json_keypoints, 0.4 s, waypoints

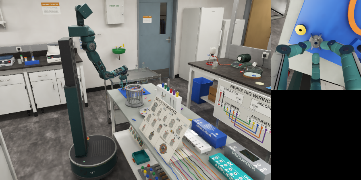R 394 306 59, 0 0 -100, 24 -97 0, 25, tips 0 -21 153, 18 10 152, -18 10 152. Base. Camera 252 -1790 875, 12 92 -38, 99 -14 -2
{"arm": {"points": [393.9, 306.0, 178.8, 388.4, 328.3, 58.9, 399.4, 284.4, 58.7], "thumb": [0.0, -21.4, 152.6], "index": [18.1, 10.5, 152.3], "middle": [-17.8, 10.3, 152.5]}, "base": [0.0, 0.0, 0.000]}

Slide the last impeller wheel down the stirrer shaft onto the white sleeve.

{"arm": {"points": [393.4, 306.7, 150.5, 388.8, 331.0, 30.4, 399.5, 281.9, 30.6], "thumb": [0.0, -23.9, 152.5], "index": [21.1, 12.3, 152.8], "middle": [-20.3, 11.4, 152.5]}, "base": [0.6, 0.0, 0.001]}
